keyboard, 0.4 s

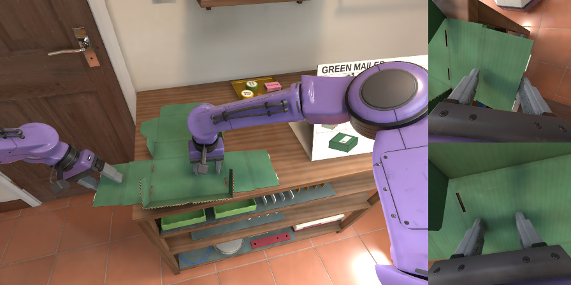R -23 545 377, 0 100 1, -99 0 -13, 55. L -323 547 335, 42 90 6, -90 43 -11, 70. Base. Head -7 48. Camera 559, 0 74 67, 100 0 0

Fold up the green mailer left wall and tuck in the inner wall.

L> d9 r30 w1 k1 j3
